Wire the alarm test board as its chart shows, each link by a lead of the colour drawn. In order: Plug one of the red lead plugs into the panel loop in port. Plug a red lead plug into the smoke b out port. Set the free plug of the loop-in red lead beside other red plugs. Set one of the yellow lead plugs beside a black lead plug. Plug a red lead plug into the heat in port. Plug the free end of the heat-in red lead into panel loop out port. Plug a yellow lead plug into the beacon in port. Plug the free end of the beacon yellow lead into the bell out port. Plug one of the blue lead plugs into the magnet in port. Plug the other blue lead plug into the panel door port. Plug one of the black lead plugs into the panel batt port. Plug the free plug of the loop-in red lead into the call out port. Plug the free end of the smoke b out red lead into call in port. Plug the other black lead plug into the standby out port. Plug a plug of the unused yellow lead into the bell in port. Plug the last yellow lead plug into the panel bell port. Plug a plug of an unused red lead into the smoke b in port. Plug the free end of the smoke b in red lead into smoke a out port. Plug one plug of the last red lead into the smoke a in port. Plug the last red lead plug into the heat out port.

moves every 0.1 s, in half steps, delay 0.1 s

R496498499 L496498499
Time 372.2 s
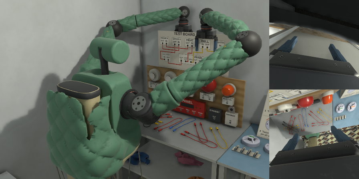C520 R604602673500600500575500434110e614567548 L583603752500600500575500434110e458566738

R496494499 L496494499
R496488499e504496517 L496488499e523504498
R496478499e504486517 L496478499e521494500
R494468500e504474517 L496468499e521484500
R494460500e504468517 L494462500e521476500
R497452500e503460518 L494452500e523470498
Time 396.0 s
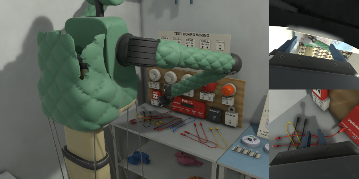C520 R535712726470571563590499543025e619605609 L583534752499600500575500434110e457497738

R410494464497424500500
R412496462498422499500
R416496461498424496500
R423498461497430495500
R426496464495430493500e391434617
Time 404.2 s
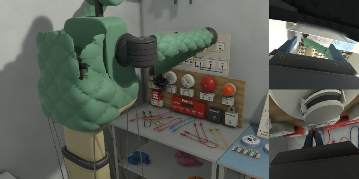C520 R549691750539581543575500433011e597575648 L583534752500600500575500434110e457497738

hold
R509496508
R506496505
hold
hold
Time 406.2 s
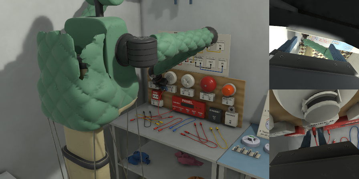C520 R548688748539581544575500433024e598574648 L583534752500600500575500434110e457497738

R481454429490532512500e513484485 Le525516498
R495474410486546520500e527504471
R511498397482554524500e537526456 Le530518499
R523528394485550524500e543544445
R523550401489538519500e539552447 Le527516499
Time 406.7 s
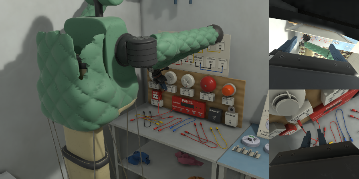C520 R547682729538590522548501412024e604570641 L583534752500600500575500434110e457497738

R517582430494526513500e521566468
R507606461496516507500e501586490
R500612487497508503500e486584507
R497604495499504502500e480576512
R495584496e481566510
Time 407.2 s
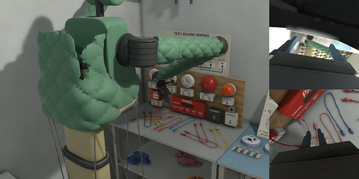C520 R550709717533594511532500405024e607590635 L583534752499600500575500434110e457497738

R497552497e486544507
R500526497
R501510496
R501500498
hold
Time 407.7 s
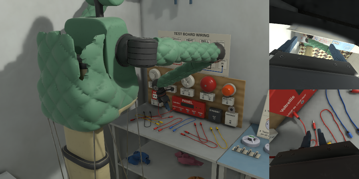C520 R550717717533594511532500405024e606595636 L583534752500600500575500434110e457497738

hold
hold
R506518500499502502500
R513538500
R517556501e487546500
R520558504e485544503
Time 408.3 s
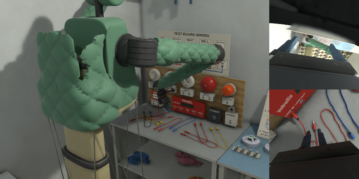C520 R551721717532594510531500405024e605598635 L583534752500600500575500434110e457497738

R517552504e484536507
R512538502
R506518502
R501508498
R500502497
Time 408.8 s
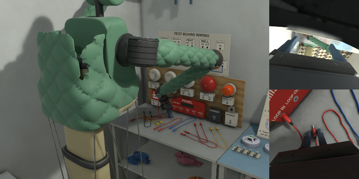C520 R555733719532594510531500405024e603605636 L583534752500600500575500434110e457497738

hold
hold
R500498497500502500476
hold
R500498497500500500500
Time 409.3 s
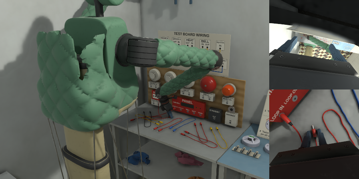C520 R555733718532594510530500405024e603605636 L583534752500600500575500434110e457497738

hold
hold
hold
hold
hold
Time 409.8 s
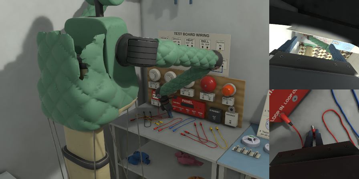C520 R555733718532594510531500405010e603605636 L583534752500600500575500434110e457497738

R500478487500504500500
R499458470500512500500
R489444439500534500500e523484475
R472444412500556500500e523496470
R453452400500566500500e515512473
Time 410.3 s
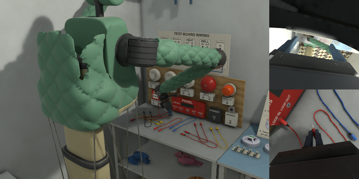C520 R554725710533594505515500401010e606603632 L583534752500600500575500434110e457497738

R437466398498564499500e508530475
R419480403497558500500e497542485
R410490411497550500500e489550491
R421496439498536499500e484554494
R435504459500522500500e482594469
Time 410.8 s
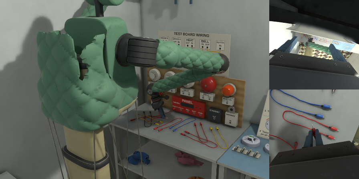C520 R534719685532594487463500407010e608611626 L583534752500600500575500434110e457497738

R446506471500516500500e479632438
R451508472500514500500e471650423
R444510474501512498500e451650428
R431518476501512498500e429650438
R422524481501510498500e416638451
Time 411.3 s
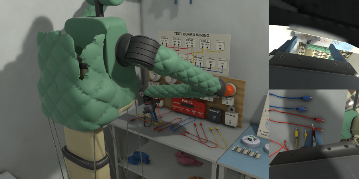C520 R522721679529594484453499412010e602639612 L583534752500600500575500434110e457497738

R428532486500508500500e420614464
R442538491500506500500e437580479
R469540497e461544491
R484538497e478522495
R497524497
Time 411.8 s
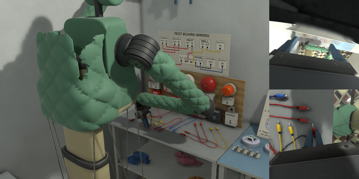C520 R508730677529594481447499415010e585665603 L583534752500600500575500434110e458497738

R498510496501500498514
R500500497
hold
hold
hold
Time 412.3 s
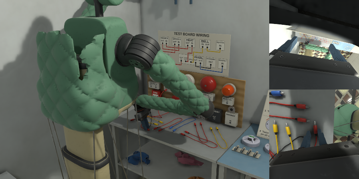C520 R508733677529594482447500415024e584666603 L583534752500600500575500434110e457497738

hold
hold
hold
hold
hold
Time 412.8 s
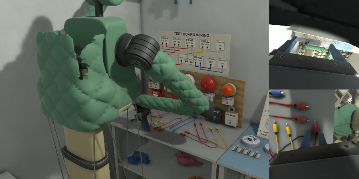C520 R508733677529594482447500415024e584666603 L583534752500600500575500434110e457497738

hold
hold
R492474504500500500504
R490448512
R501424533498500499500
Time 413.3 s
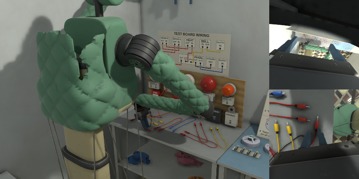C520 R507728678529594482447500415028e584665604 L583534752500600500575500434110e457497738

R524420549497502497500
R552422562495504493500
R577434567493506489500e522450545
R586462575495504491500e521450544
R581490578497502495500e513460540
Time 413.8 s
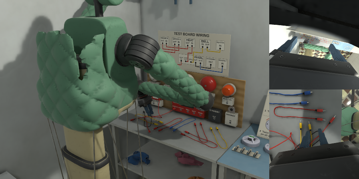C520 R520712694534591477445500417028e587656614 L583534752500600500575500434110e458497738

R557518556e502478528
R530530530
R511524509501500498500
R504512501
hold
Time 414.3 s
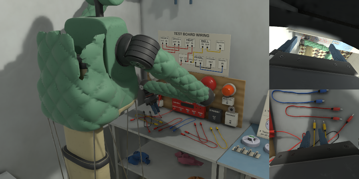C520 R529717703535591476444499417028e587654617 L583534752500600500575500434110e457497738

hold
hold
R506518492
R513538487
R520554480
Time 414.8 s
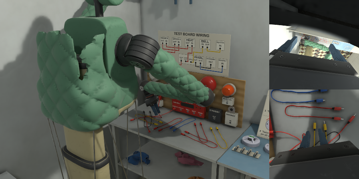C520 R530720702535591476444500417028e587654617 L583534752500600500575500434110e457497738

R521556481e501510483
R518552481e500508487
R514538486e499506492
R508522491
R505508497
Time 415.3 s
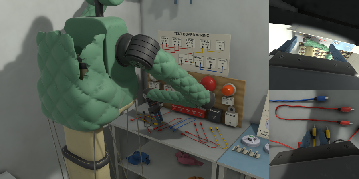C520 R534732699535591476444500417028e587657612 L583534752500600500575500434110e457497738

R501500498
hold
R500498497500500500472
R500498497
hold
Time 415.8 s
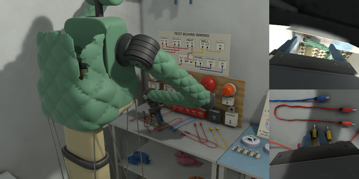C520 R535733699535591476444500417016e587658611 L583534752500600500575500434110e457497738

hold
hold
hold
hold
hold
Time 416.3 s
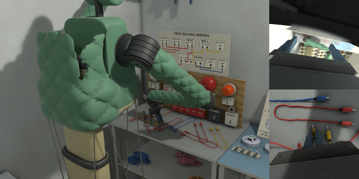C520 R535733699535591476444500417011e587658611 L583534752500600500575500434110e457497738

R496474499500496500500
R488446505500490500500
R465420520502468501500e509460542
R442412535500446500500e506444565
R433416546500430500500e501438577
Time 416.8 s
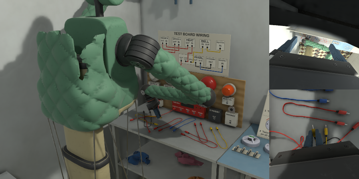C520 R530722701538591482458500409011e589654614 L583534752500600500575500434110e457497738

R431426551500424500500e498436577
R442446553500424500500e500436565
R451460555500424500500e501438555
R461476556500422500500e505440546
R467484555502422501500e508444538
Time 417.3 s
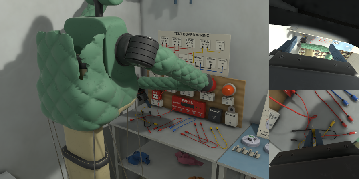C520 R515708715541591510524500403011e589638631 L583534752500600500575500434110e457497738

R472492555502424501500e510448529
R472492555500424503500e508450525
R472498558499422502500e506452524
R473502561500422500500e505454522
R475512568502424501500e499462523
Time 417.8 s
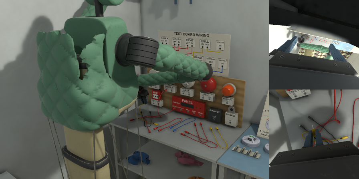C520 R507707732524591535584499446011e590621642 L583534752500600500575500434110e457497738

R477522574502422501500e492470525
R483536585500424503500e481476531
R487550593500424503500e468482541
R493558596502430501500e457490545
R495560587502438501500e447500547
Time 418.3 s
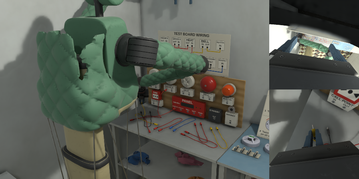C520 R502716752499591542600500503011e587615648 L583534752500600500575500434110e457497738

R499554570502454501500
R500548544502470501500
R500542521502484501500
R499538507
R501524498500498500500
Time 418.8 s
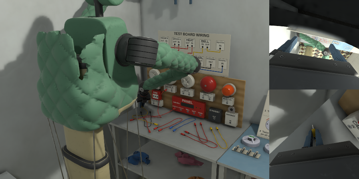C520 R501730766485591540594500534011e577617656 L583534752500600500575500434110e457497737

R500510497500500500513
R500500497
hold
hold
hold
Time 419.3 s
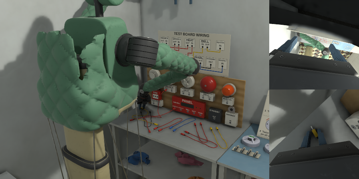C520 R501733766485591540594500534024e575620656 L583534752500600500575500434110e457497737

hold
hold
hold
hold
R500496494
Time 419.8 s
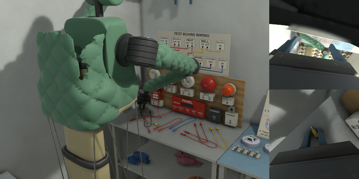C520 R501733766485591540594500534024e575620656 L583534752500600500575500434110e457497737

hold
hold
hold
R504474485e507486501
R505450473
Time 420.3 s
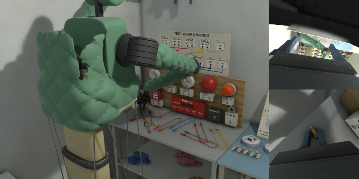C520 R501733766485591540594500534024e575620656 L583534752500600500575500434110e457497737

R494424451500502500500
R474420428502504501500
R457424412504508501500e540480474
R445442401504512501500e530498473
R462456393504512501500e536510460
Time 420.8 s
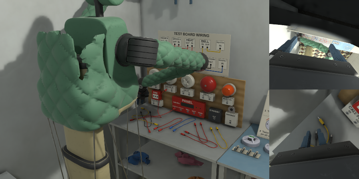C520 R495714747487589543596500529024e588611649 L583534752500600500575500434110e457497737

R494466386504512501500e550516440
R530476384504512501500e566512422
R554486383503512503500e571510409
R574492390503512503500e575504398
R583496398504510501500e572500393
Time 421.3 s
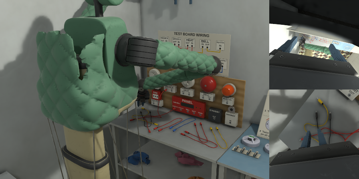C520 R501708722490588547598500520024e601613634 L583534752500600500575500434110e457497737

R587498403504510501500e568498388
R585498405503510500500e561496387
R587498406503510500500e558492381
R589498410503508500500e553484380
R595500412504508501500e549478376
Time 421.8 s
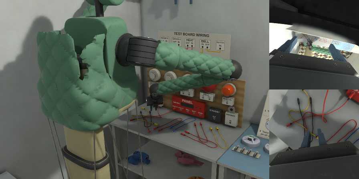C520 R526708696495586551599500510024e622612598 L583534752500600500575500434110e457497738

R597500419504508501500e540478377
R603502427503510500500e535474381
R609504432503510500500e528470383
R612504448504510498500e522466396
R617506457504510498500e516464409
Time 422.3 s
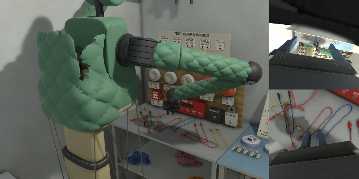C520 R551709679498584554600501503024e630607572 L584534751499600500575500434110e457497738

R618508471503508500500e511466428
R623508481503508500500e509466437
R624514486503508500500e506472453
R612520487503508500500e504478467
R577528492503506500500e500498487
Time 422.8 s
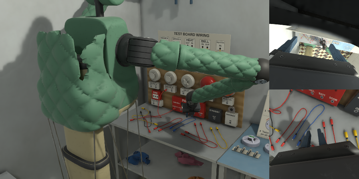C520 R583712673502582556600500496024e633599550 L583534752500600500575500434110e457497738

R538530495e497512503
R511526496e497516513
R503512500e498510514
Re500504516
hold
